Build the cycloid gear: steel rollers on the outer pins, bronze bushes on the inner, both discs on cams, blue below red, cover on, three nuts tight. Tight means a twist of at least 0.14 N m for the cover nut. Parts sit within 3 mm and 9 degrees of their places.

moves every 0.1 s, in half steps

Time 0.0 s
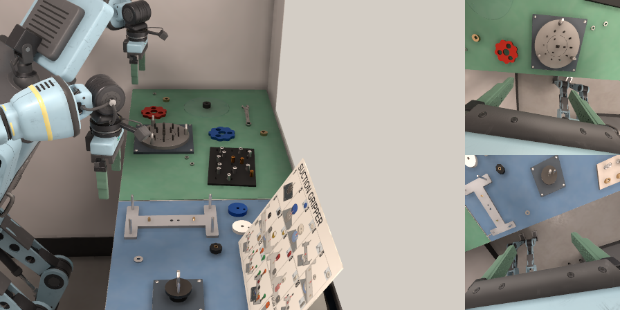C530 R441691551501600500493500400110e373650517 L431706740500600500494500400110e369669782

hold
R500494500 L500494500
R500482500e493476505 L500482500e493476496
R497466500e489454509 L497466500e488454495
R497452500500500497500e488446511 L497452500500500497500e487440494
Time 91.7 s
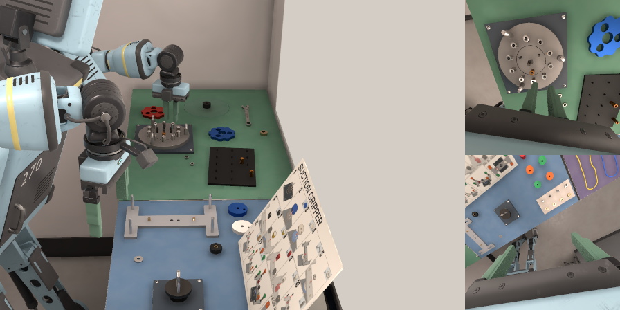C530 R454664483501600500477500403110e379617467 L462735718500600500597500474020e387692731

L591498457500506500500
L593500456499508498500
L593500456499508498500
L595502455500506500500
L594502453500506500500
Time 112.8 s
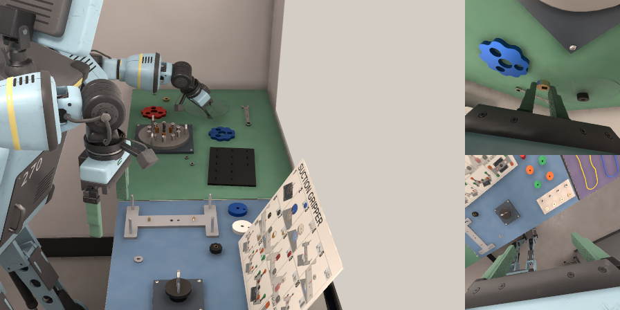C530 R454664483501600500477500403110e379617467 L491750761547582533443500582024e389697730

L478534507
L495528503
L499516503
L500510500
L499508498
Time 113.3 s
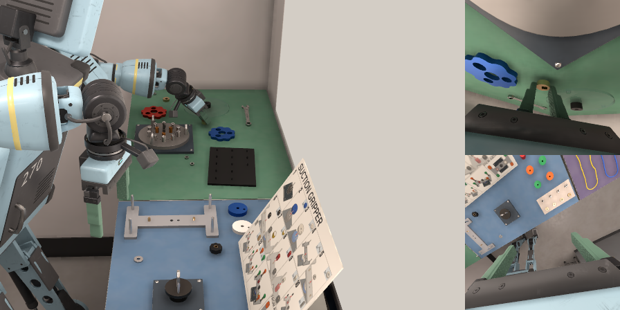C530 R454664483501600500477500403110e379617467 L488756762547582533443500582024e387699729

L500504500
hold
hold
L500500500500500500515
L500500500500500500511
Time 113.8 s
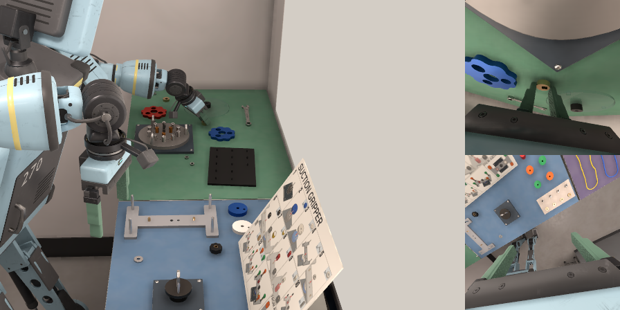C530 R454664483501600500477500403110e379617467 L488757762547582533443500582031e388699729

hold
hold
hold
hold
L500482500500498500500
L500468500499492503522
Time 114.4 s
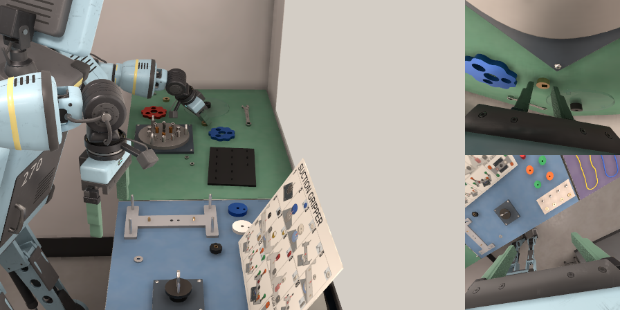C530 R454664483501600500477500403110e379617467 L488755762547582533442500582035e387699729

L502474499492464510500
L501488497484434515500
L501498497479422516500
L501502497475420514500
L499500498475420509500
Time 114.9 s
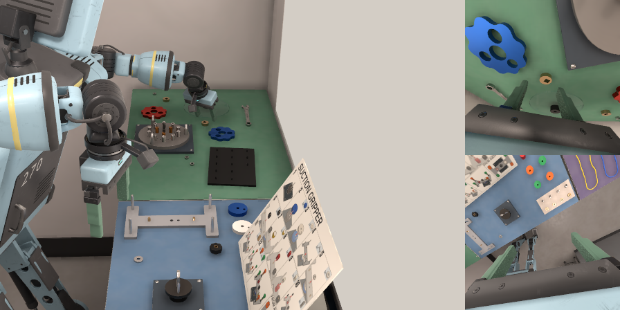C530 R454664483501600500477500403110e379617467 L488752761515592537407501537057e404690731

L496500498476422506500e583412496
L496500498473422503500
L498496501475424498500
L500496500474422493500
L499502496475422490500
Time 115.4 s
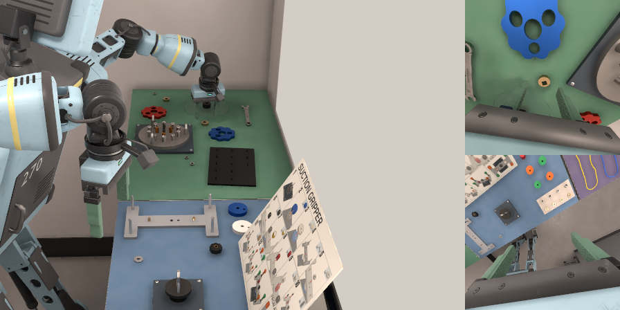C530 R454665483501600500477500403110e379616467 L488752761494599516407500464057e424669727

L499504496477426486500
L499508496481434486500
L499508498489456490500
L500502500495482496500
hold
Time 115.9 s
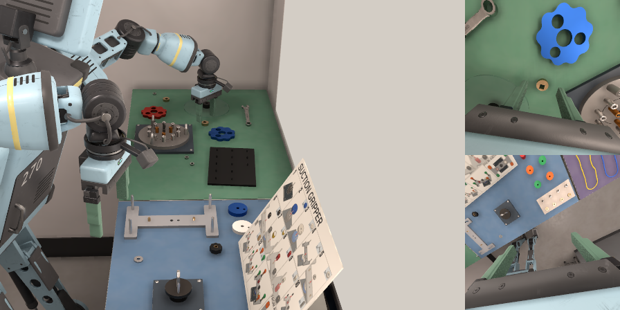C530 R454664483501600500477500403110e379616467 L488753760500600500435500424057e424670727

hold
hold
hold
L499514498500504500478
L501526497500508500500
L500526500
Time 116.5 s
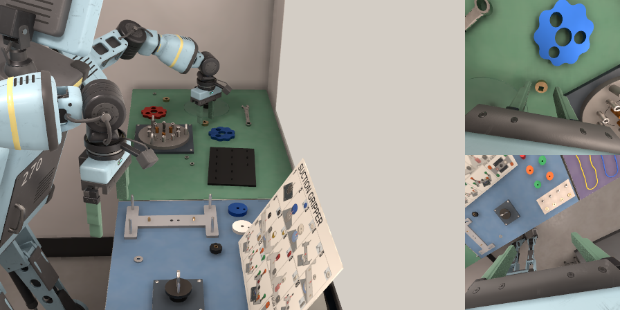C530 R454664483501600500477500403110e379616467 L488756760500600500432500426038e426670727

L501520502
L500512500
hold
hold
hold
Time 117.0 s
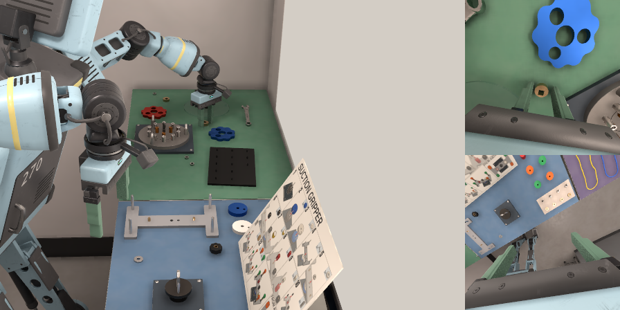C530 R454664483501600500477500403110e379616467 L488758760500600500432500427035e428670726

L500500500502500499464
hold
L500500500500500500500
hold
hold
hold
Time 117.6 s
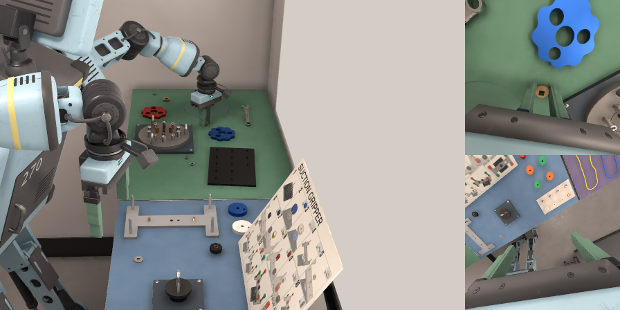C530 R454664483501600500477500403110e379616467 L488758760500600500432500427024e427670726

L500476500
L496452498500502500500
L492442491498506501500
L486442485498508501500e439554520
L485444484500510500500e443564516
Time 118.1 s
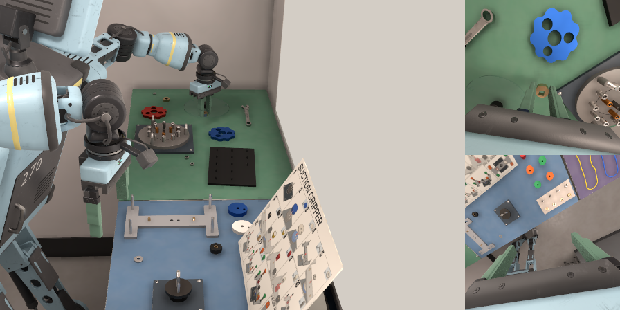C530 R454664483501600500477500403110e379616467 L486747758500600499429500430024e416676730

L469446470500518500500e441578508
L449446452501530502500e430578503
L433460438500538500500e425570499
L423478433499544503500e423556495
L421492430499546503500e420536495
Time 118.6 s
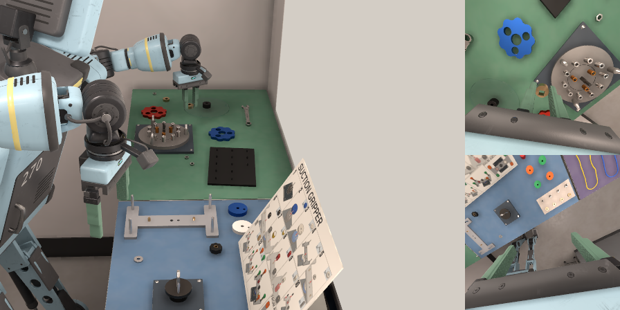C530 R454665483501600500477500403110e379617467 L472735745501600500412501453024e397696730

L421498427499546503500e418506499
L426504431498544501500e419484500
L432512437497540502500e433490496
L453522454497528502500e452502493
L475534476498516501500
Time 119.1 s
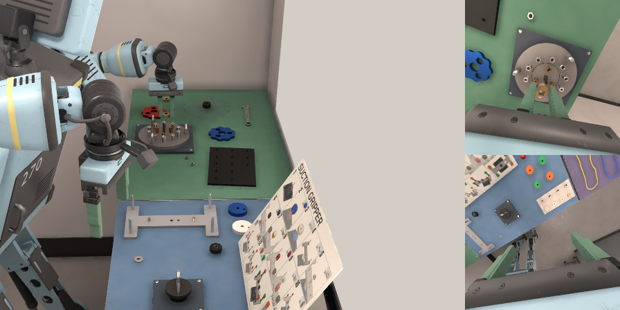C530 R454665483501600500477500403110e379617467 L454737728501600500401501487024e378696729

L490530492
hold
hold
hold
L499512498
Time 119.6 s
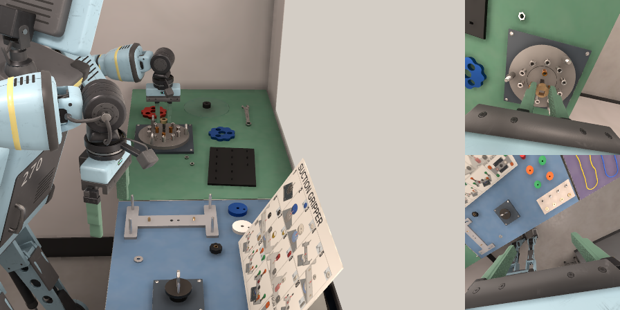C530 R454664483501600500477500403110e379616467 L453741727500600500400500490024e376697729

L499526498
L500530500
L500530500
L500528500
L500528500
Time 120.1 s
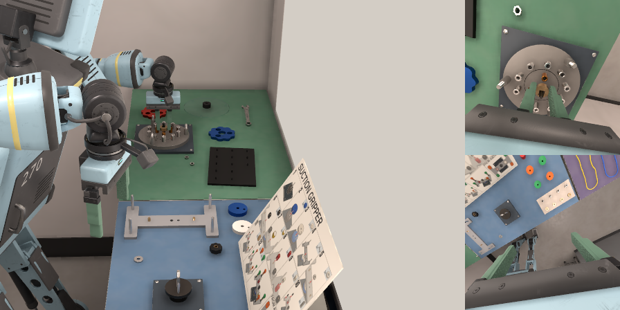C530 R454664483501600500477500403110e379616467 L453748727500600500400500490024e376698728

L499528498
L499526498
L499516498
hold
hold
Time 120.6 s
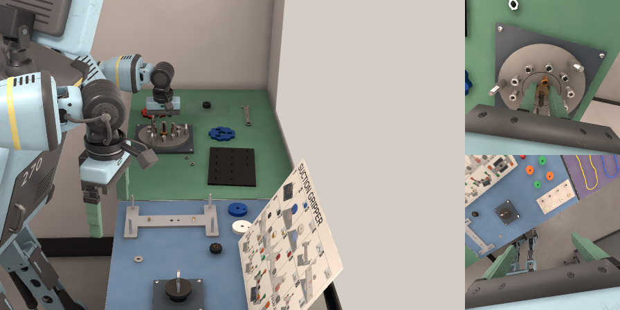C530 R454664483501600500477500403110e379616467 L453753727501600500400501490024e376699728

hold
L499504498499500503515
L499504498498500501505
L499504498500500500500
hold
hold
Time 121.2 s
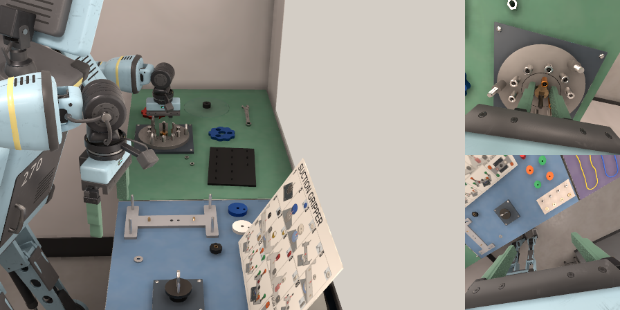C530 R454664483501600500477500403110e379616467 L453754727500600500400500490029e376699728

L500500500
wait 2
L500478500
L500454500
L502436499
L507428500500498500540
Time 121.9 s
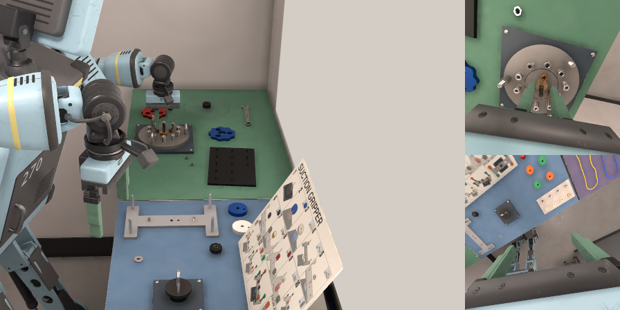C530 R454664483501600500477500403110e379616467 L453745727500600500400500490029e376698728

L527438509500490500540
L551458517498480501540
L576478522500472500540
L588494526500468500540
L592500528500466500538
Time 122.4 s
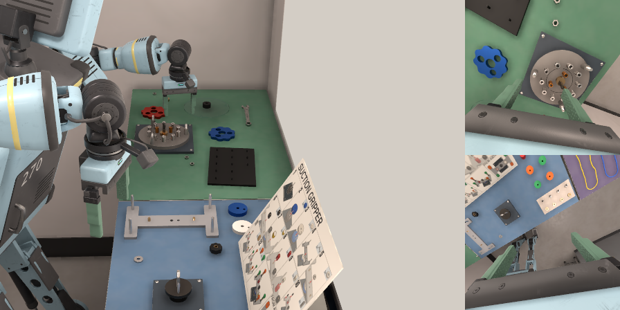C530 R454664483501600500477500403110e379616467 L469735732500600500404500471086e392691732

L594502527500464500500
L595504529502464499500
L592510528502464499500
L587528527501468497500
L576548525501472497500
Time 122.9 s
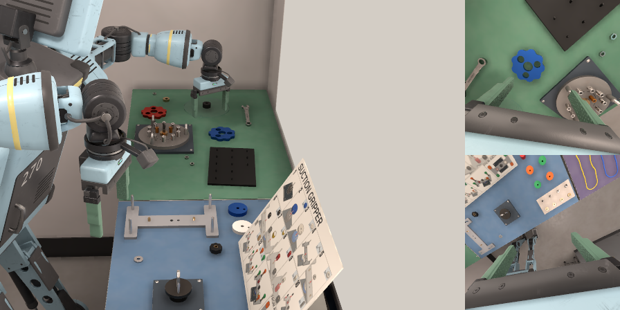C530 R454664483501600500477500403110e379616467 L494738739500600499419499441110e418673730

L553566518502480499500e580472465
L531574511502488499500
L513562506
L504540502499498498500
L498520501
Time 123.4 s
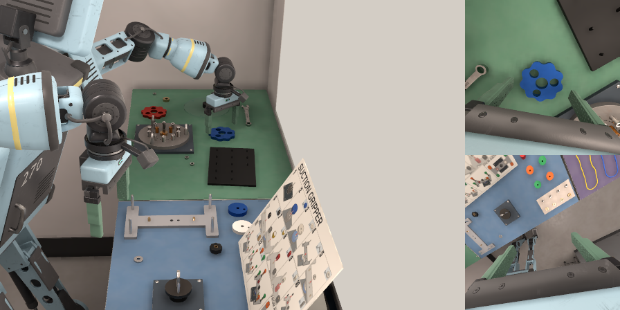C530 R454664483501600500477500403110e379616467 L502753742500600500426500432110e433670723

L498508501
hold
hold
L502510499
L503520498
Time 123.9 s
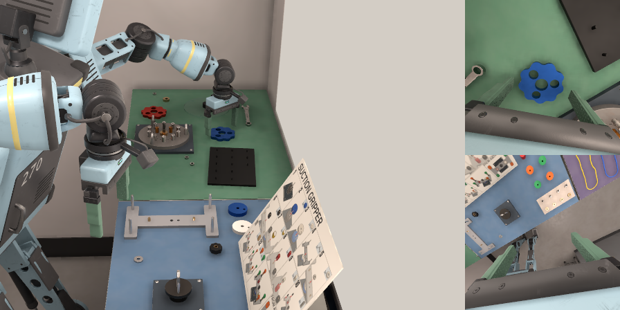C530 R454664483501600500477500403110e379616467 L502755742500600499426500432110e434671723

L502522499
L500518500e510498493
hold
hold
L500500500
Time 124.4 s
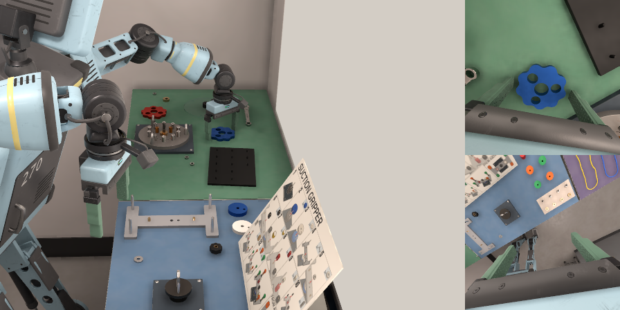C530 R454664483501600500477500403110e379616467 L503758742500600500426500432110e436671721

L500502500500500500460
L500500500500500500460
L500500500500500500460
L500500500500500500460
L500500500500500500490
L500500500500500500490
L500500500500500500490
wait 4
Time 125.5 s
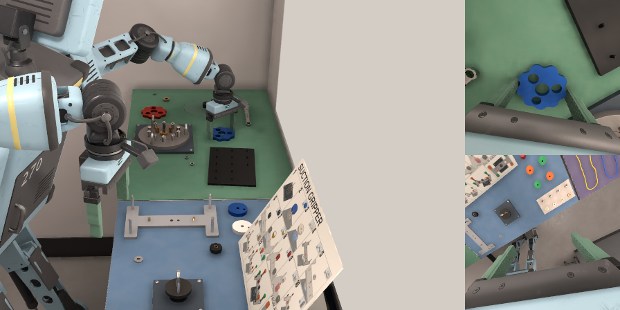C530 R454664483501600500477500403110e379616467 L503758742500600500426500432092e436671721

L499480498
L497456499
L488432496500496500500
L476418492500490500500
L456420488500484500500
